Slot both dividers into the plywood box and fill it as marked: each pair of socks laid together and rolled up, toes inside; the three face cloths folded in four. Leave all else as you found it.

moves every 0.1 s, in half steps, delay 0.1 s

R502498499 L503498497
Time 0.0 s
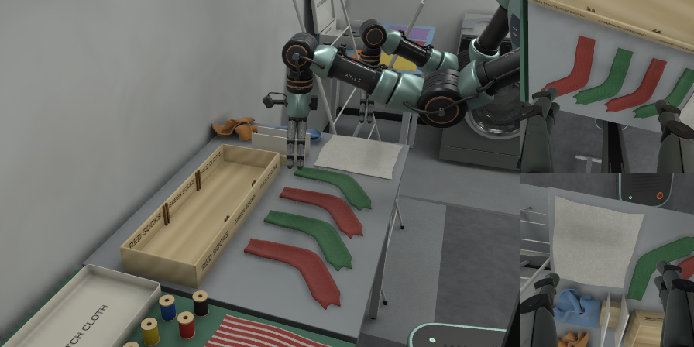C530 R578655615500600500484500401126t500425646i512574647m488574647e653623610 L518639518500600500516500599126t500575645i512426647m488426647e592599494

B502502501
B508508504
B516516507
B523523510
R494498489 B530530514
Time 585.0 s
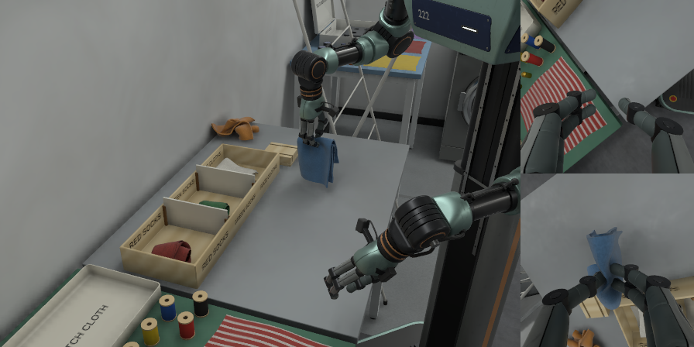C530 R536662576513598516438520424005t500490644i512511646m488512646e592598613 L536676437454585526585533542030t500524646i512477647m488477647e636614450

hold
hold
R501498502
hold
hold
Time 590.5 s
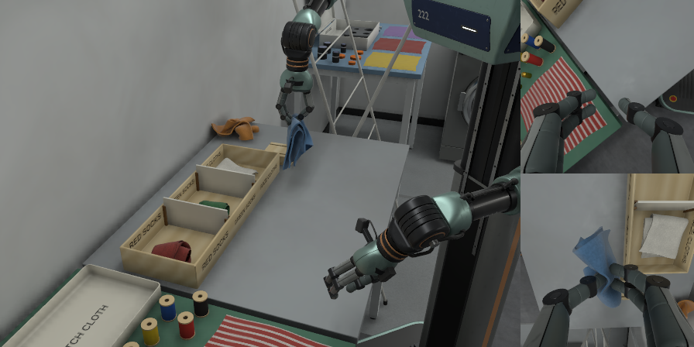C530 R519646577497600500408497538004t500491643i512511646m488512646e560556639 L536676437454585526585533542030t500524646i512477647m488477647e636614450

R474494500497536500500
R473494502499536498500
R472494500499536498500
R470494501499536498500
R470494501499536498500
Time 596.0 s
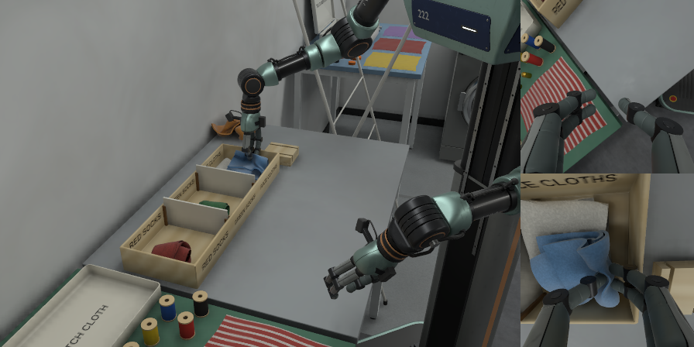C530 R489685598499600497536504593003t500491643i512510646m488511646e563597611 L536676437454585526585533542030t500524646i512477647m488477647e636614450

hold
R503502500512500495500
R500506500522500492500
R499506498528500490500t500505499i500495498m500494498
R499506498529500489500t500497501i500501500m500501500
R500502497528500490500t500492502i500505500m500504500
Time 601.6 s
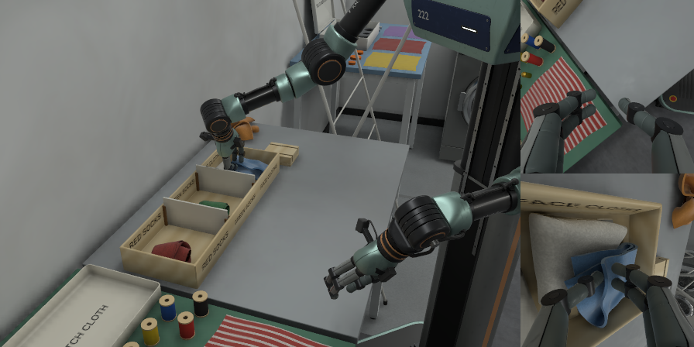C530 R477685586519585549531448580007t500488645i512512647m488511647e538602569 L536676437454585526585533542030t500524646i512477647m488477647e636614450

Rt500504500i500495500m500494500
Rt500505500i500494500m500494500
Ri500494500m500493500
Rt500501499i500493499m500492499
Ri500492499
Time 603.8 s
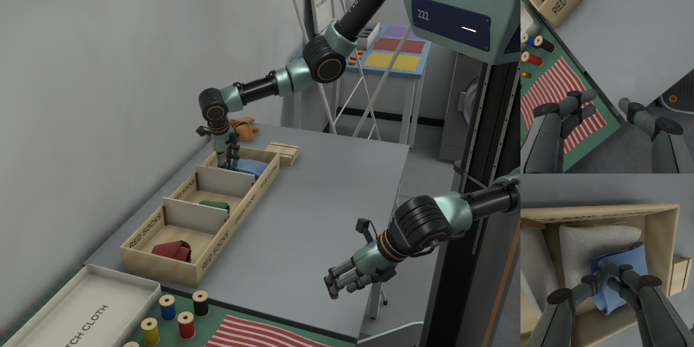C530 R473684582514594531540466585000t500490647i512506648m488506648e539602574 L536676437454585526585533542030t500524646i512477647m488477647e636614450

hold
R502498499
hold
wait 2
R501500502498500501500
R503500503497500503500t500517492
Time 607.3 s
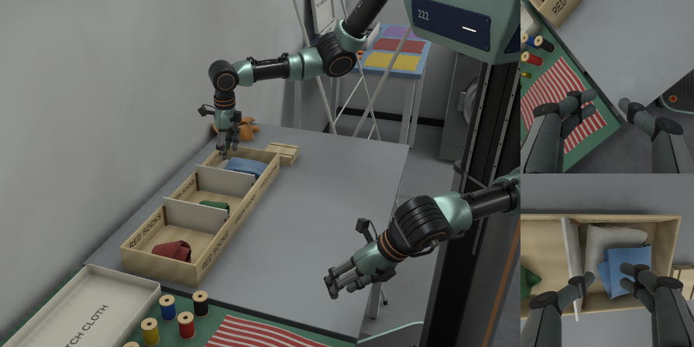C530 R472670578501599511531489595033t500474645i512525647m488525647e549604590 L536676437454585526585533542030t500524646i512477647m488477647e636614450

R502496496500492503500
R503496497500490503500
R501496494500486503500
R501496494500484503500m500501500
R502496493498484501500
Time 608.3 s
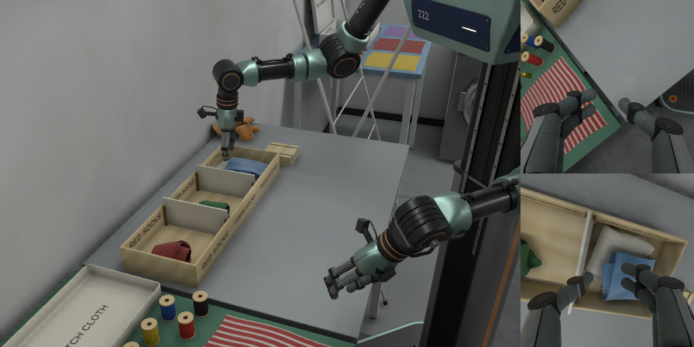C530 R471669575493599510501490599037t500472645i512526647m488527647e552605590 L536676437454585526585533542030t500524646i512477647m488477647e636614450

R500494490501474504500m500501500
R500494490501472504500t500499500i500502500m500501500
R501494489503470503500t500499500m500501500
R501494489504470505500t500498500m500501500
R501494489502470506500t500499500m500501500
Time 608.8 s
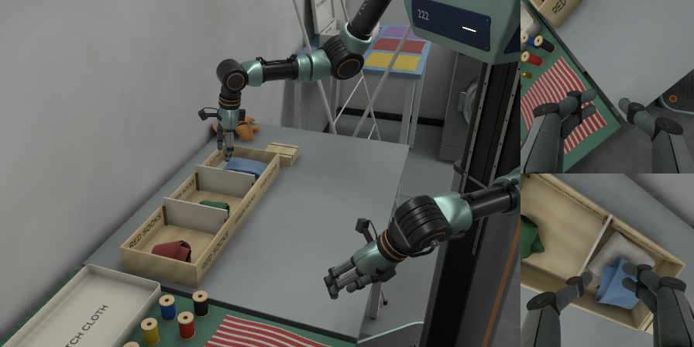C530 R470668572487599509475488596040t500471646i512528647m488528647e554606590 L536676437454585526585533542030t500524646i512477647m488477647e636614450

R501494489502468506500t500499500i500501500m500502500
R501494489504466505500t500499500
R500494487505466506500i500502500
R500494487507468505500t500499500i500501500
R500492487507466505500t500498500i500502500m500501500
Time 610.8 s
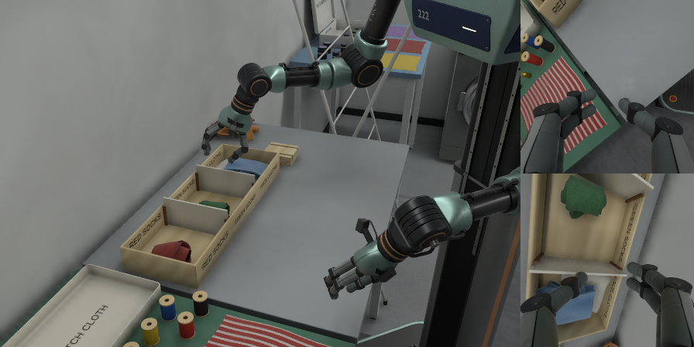C530 R467663558457590504410457499053t500464645i512535647m488534647e567611586 L536676437454585526585533542030t500524646i512477647m488477647e636614450

R502494490512474505500t500499500i500501500
R500494490512474505500m500501500
R500494490512474505500t500499500i500501500m500501500
R500494490512476505500t500499500i500501500
R501496492511478507500t500499500i500502500m500501500
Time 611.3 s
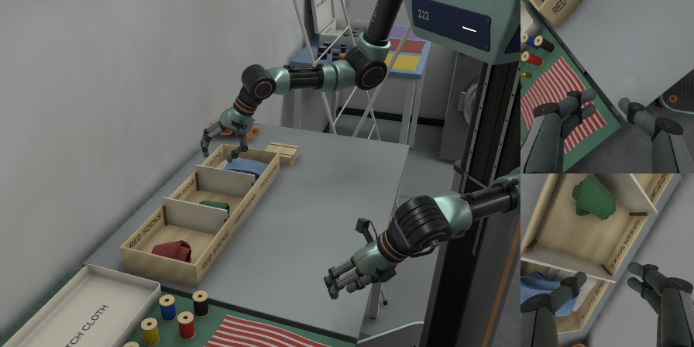C530 R467662556452588503415455475055t500463645i512535647m488536647e568611585 L536676437454585526585533542030t500524646i512477647m488477647e636614450

R501494492511480507500t500499500m500501500
R501494492512480505500t500499500m500502500
R501496492511482504500t500499500m500501500
R502496493509484505500
R501496494508484504500
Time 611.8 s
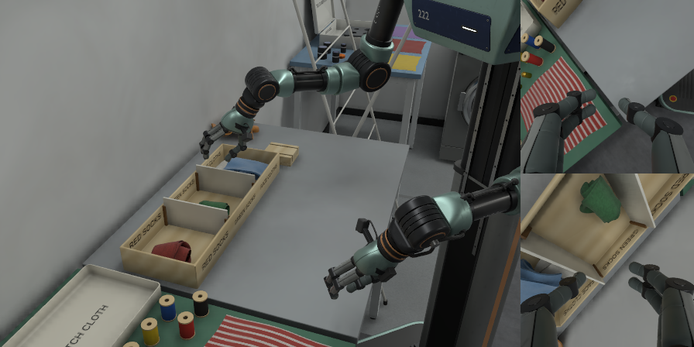C530 R466661553447585503424454453058t500462645i512537647m488537647e571612582 L536676437454585526585533542030t500524646i512477647m488477647e636614450

R502496496508486504500t500499500i500501500m500501500
R502496496507488505500
R502498496505490503500
R502498496504492502500
R500496497504494502500
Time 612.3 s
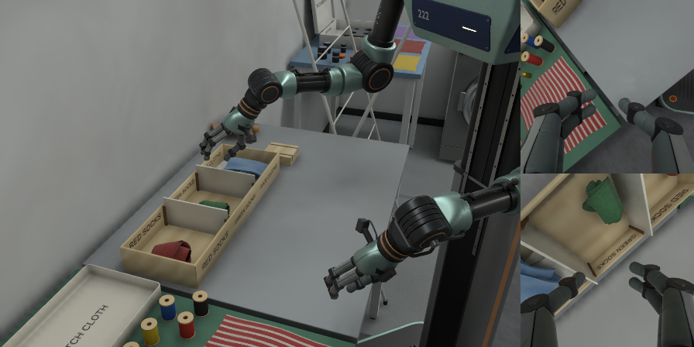C530 R466661552444583502431455442059t500462645i512538647m488537647e572613582 L536676437454585526585533542030t500524646i512477647m488477647e636614450

R502496499503496500500
hold
R502498499501498502500
hold
R503498500500500500500
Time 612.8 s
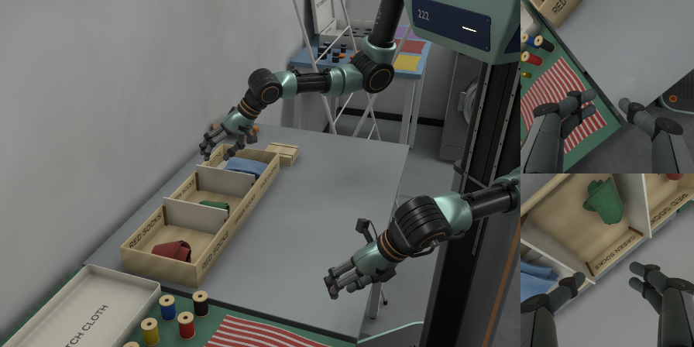C530 R466660552444583502433456440059t500461645i512538647m488537647e573613581 L536676437454585526585533542030t500524646i512477647m488477647e636614450

hold
hold
B501499494
B502496482
B502493470
B503490459
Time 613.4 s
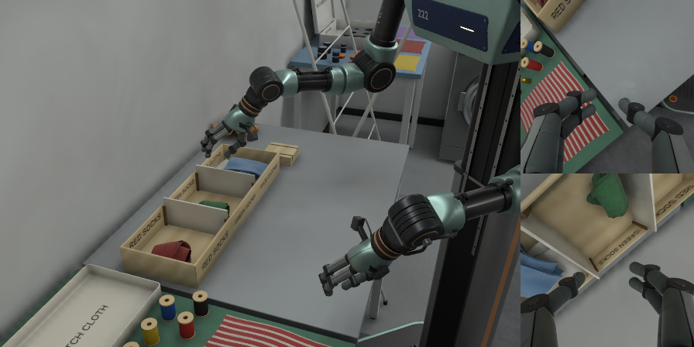C530 R467660560444583505430456443059t500461645i512538647m488537647e575613585 L531676441455585529587533538030t500524646i512477647m488477647e632614450

B504487447
B505485438
B505484433
B506483427
B506483425
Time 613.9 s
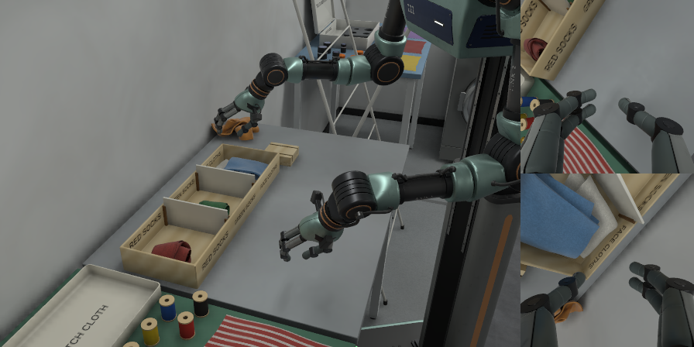C530 R475660597446583516420456459059t500461645i512538647m488537647e584613597 L513676468462585537592533519030t500524646i512477647m488477647e616614454

R503498500 B506483425
B505482425
B505483427
B505485435
B505486441
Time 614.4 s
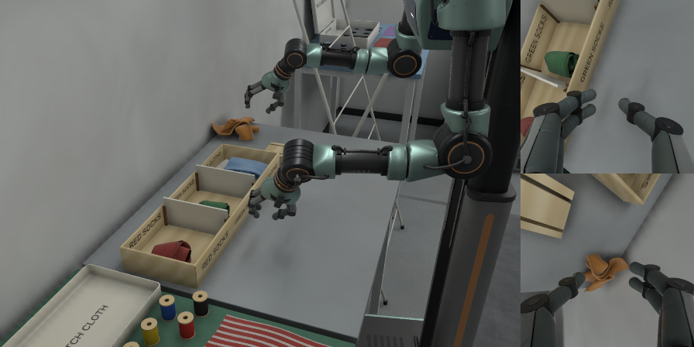C530 R501661646454583532411456485059t500461645i512538647m488537647e606613614 L498676511475585547594533490030t500524646i512477647m488477647e590614468

B504488451
B503491462
B502494474
B501497486
hold
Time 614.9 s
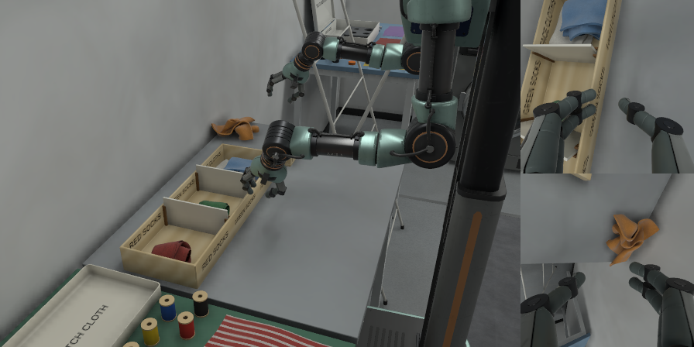C530 R516661664458583537410456497059t500461645i512538647m488537647e616613618 L495676531481585549592533478030t500524646i512477647m488477647e581614476

hold
hold
hold
hold
hold
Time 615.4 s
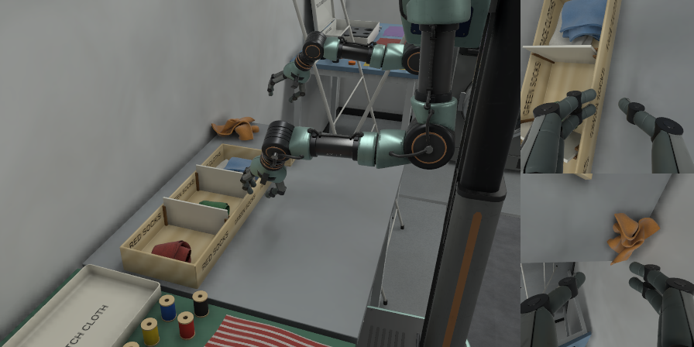C530 R515660663458583538410456497059t500461645i512538647m488537647e616613618 L495676530481585550592533478030t500524646i512477647m488477647e581614476

hold
hold
hold
R502498499502498499500
R502498499503496497500
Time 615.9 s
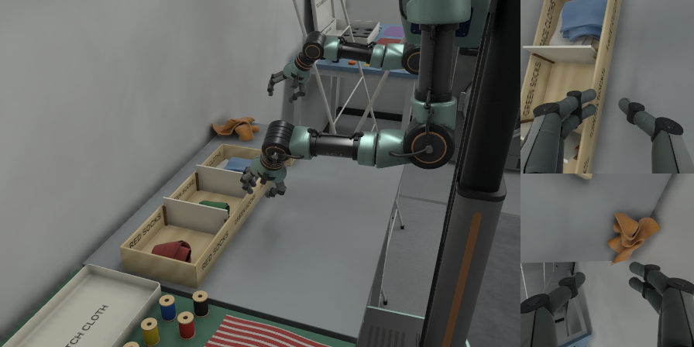C530 R515660663458583537410456496059t500461645i512538647m488537647e616613618 L495676530481585550592533478030t500524646i512477647m488477647e581614476

R502498499503494497500
R500500497504492499500
R500500497506490498500
R500500497507488496500
R502498499509486495500
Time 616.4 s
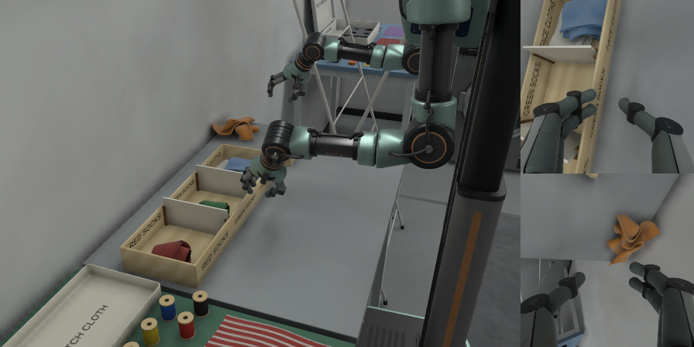C530 R515661663457582538410459488059t500461645i512538647m488537647e616613617 L495676530481585550592533478030t500524646i512477647m488477647e581614476

R500500497508484494500
R500500497508484494500
R500500497511482494500
R500500497512482493500
R499500496512480493500
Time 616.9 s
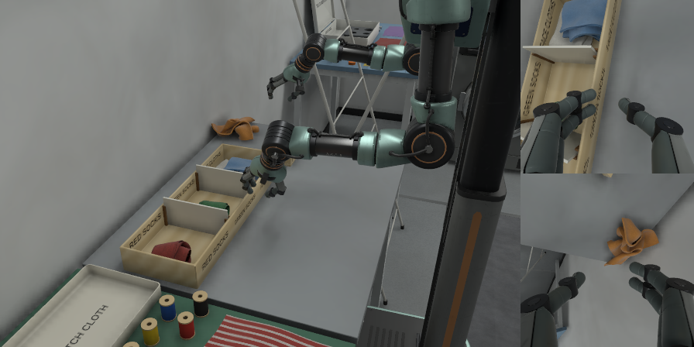C530 R515661662456581538411466470059t500461645i512538647m488537647e616613617 L495676530481585550592533478030t500524646i512477647m488477647e581614476

R499500496512478493500
R499502496514478491500
R499502496515476490500
R497502497516476492500
R497502497516476492500
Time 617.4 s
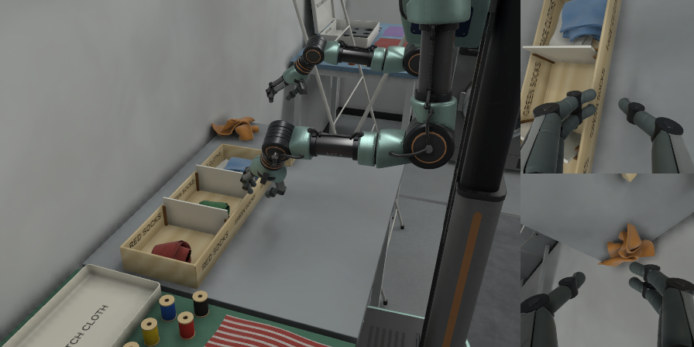C530 R514662662455580539417479448059t500461645i512538647m488537647e616613615 L495676530481585550592533478030t500524646i512477647m488477647e581614476

R499502496515474490500
R499502496517474489500
R499502496518474490500
R499502496519474489500t500499500
R499504496518472488500
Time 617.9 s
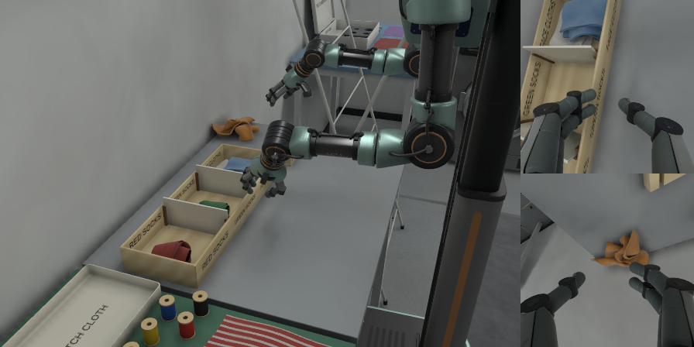C530 R513663661453578541431496427059t500461645i512538647m488537647e616614613 L495676530481585550592533478030t500524646i512477647m488477647e581614476

R496502495518472488500
R497502497519472489500
R497504497519472489500
R496504495521472488500
R496502495521472488500
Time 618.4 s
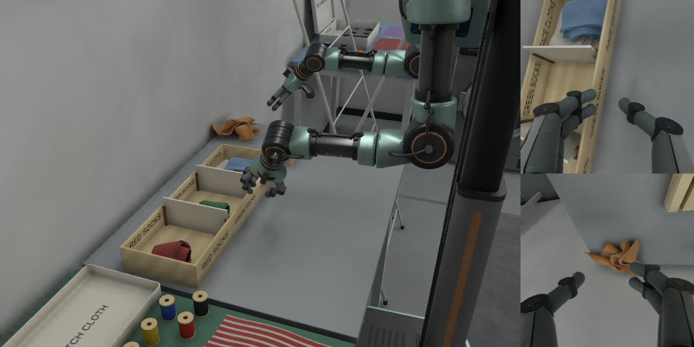C530 R511665660450576542456520412060t500461645i512538647m488537647e616614611 L495676530481585550592533478030t500524646i512477647m488477647e581614476

R496504495519474489500
R497506497521472488500
R497504497521472488500
R497504497518474488500
R496506495518474488500
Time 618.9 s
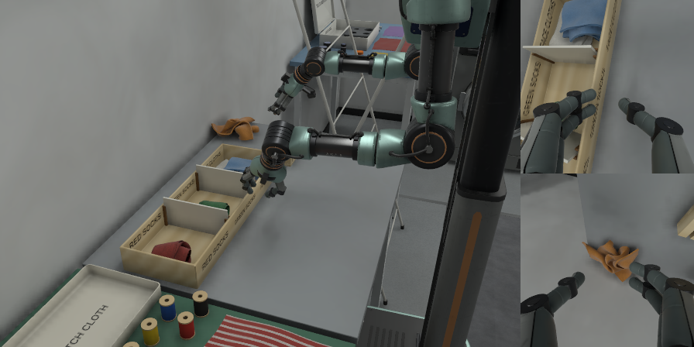C530 R510666659448574543480539410060t500461645i512538647m488537647e616614609 L495676530481585550592533478030t500524646i512477647m488477647e581614476

R496504495521474488500
R497504497521476488500
R496506495519476489500
R495506497519478489500
R496506498519478489500
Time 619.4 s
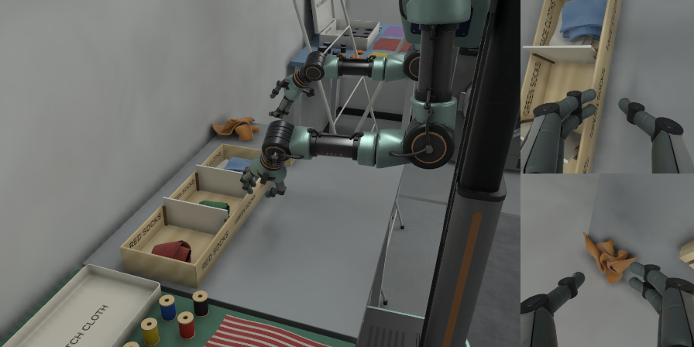C530 R508668658446571545509558419060t500461645i512538647m488537647e614615607 L495676530481585550592533478030t500524646i512477647m488477647e581614476

R496506498519478489500
R497506497518480490500i500501500m500501500
R497506497516480492500
R496508498515480490500
R496508498515482490500
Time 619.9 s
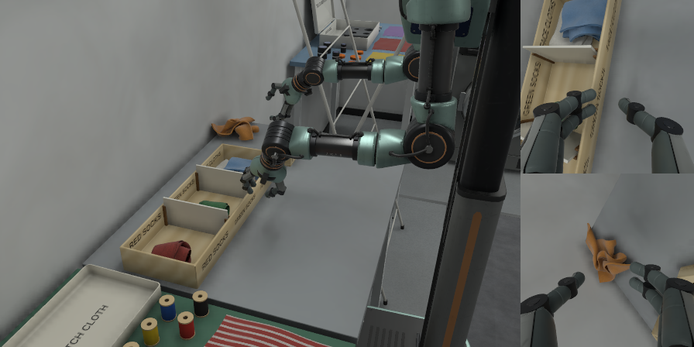C530 R507670658444569546530568433060t500461645i512538647m488538647e613615606 L495676530481585550592533478030t500524646i512477647m488477647e581614476

R496506498516484492500
R494506499515486493500
R494506499513486494500
R496508498512486493500
R496508498511488494500
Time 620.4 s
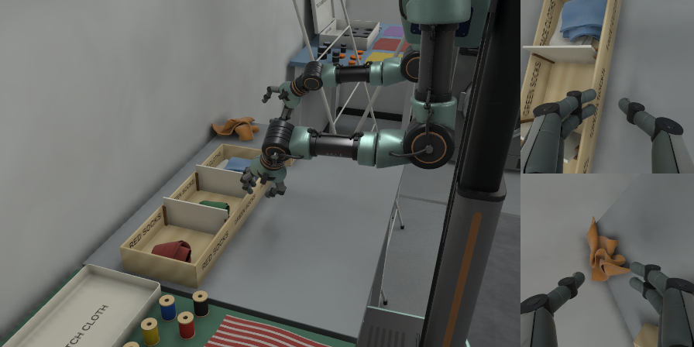C530 R505673658443567547544573448060t500461645i512538647m488538647e612615605 L495676530481585550592533478030t500524646i512477647m488477647e581614476

R494508499509490495500
R496508501507492496500
R496508501507494496500
R496510501506494498500
R494508499506496501500
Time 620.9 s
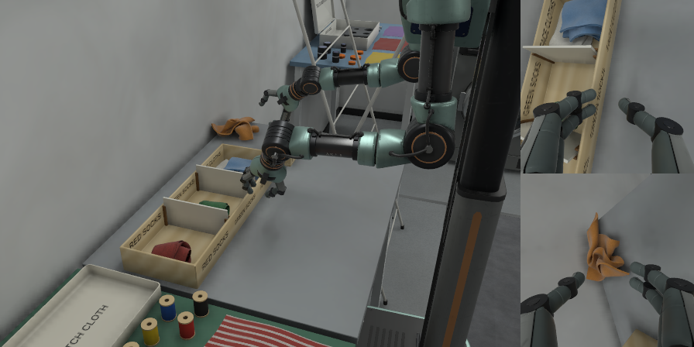C530 R503675658442566547550575457060t500461645i512538647m488538647e610615605 L495676530481585550592533478030t500524646i512477647m488477647e581614476

R496510501
R493514504
R489520506t500499500i500501500m500501500
R485528510501500502500
R482534512
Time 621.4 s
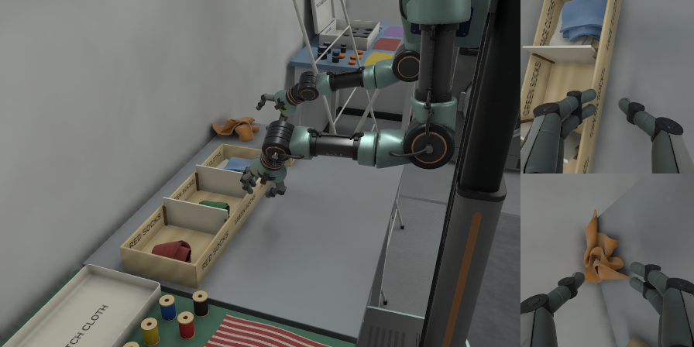C530 R500680659441565548550576459061t500460645i512539647m488538647e606615606 L495676530481585550592533478030t500524646i512477647m488477647e581614476

R482536512
R483532511t500499500m500501500
R488524507
R494516505501500502500
R498508501
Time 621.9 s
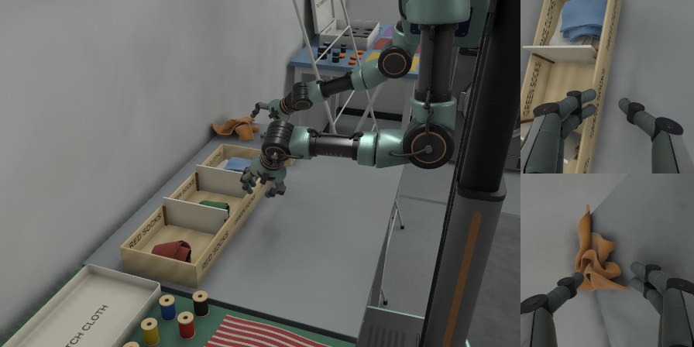C530 R496689662441564549550577459063t500460645i512539647m488539647e596613609 L495676530481585550592533478030t500524646i512477647m488477647e581614476

hold
hold
hold
R496498501503498497500
R489500499508496494500t500501500i500499500m500499500
R483500496511494491500i500499500
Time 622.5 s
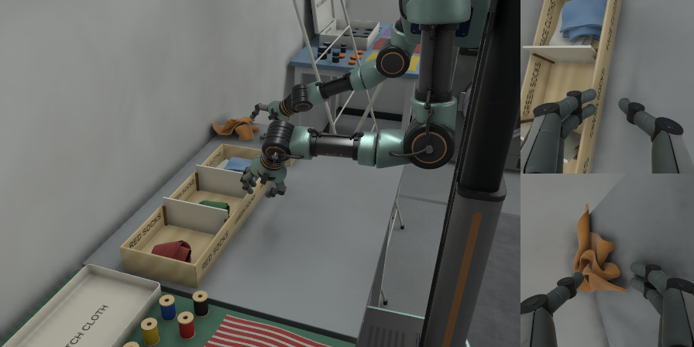C530 R495690663441564549551577462063t500459645i512539647m488539647e593612610 L495676530481585550592533478030t500524646i512477647m488477647e581614476

R481500495514494489500
R477500498517494489500t500501500
R478500495517494489500
R479500494514494489500t500504500i500497500m500497500
R482500494512494490500t500503500i500498500
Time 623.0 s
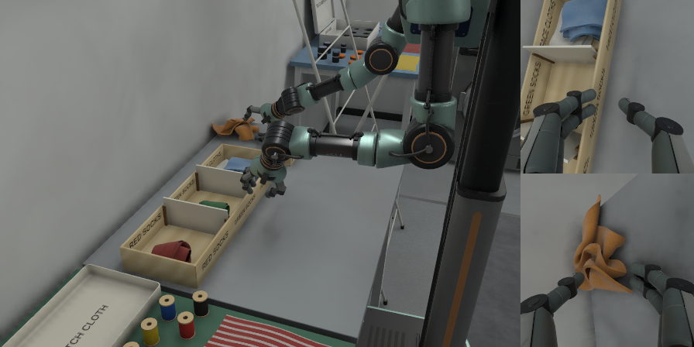C530 R489691662444562555561576475061t500461645i512538647m488539647e583609609 L495676530481585550592533478030t500524646i512477647m488477647e581614476

R485500494511494491500t500504500i500497500m500497500
R485498494508496494500t500502500m500497500
R489498496t500504500i500497500m500497500
R490500498502498499500t500502500
R493500498t500504500i500497500m500497500
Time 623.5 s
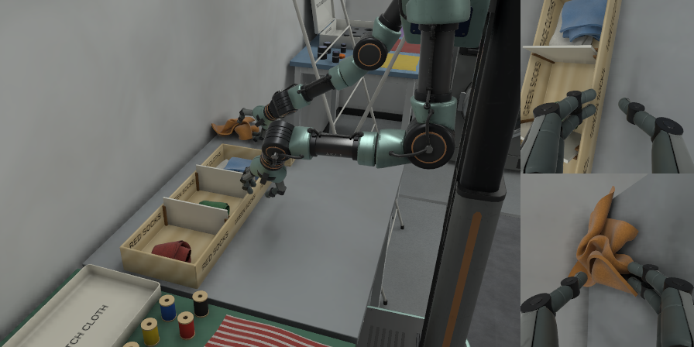C530 R484691661446562557566573483053t500465645i512535647m488535647e577607609 L495676530481585550592533478030t500524646i512477647m488477647e581614476

R496498498t500499500i500499500m500499500
R499498498t500499500
hold
hold
Rt500501500i500499500m500499500
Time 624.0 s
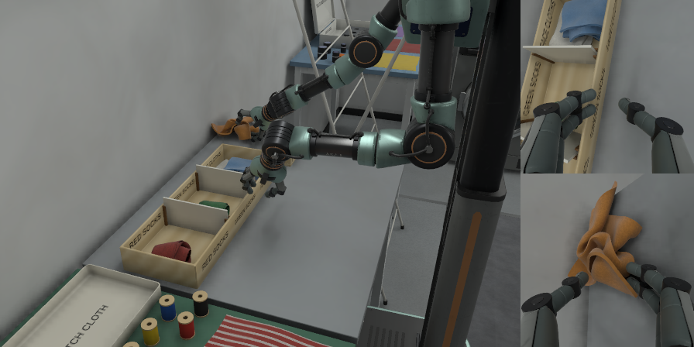C530 R483691660445562557566573484050t500466645i512533647m488533647e575605609 L495676530481585550592533478030t500524646i512477647m488477647e581614476

R504500499t500504499i500497499m500497499
R506502498t500503500i500496500m500497500
R506502498i500498500m500498500
R506504495t500506499i500495499m500495499
R506504495t500506500i500493500m500493500
R505502496t500501500i500499500m500499500
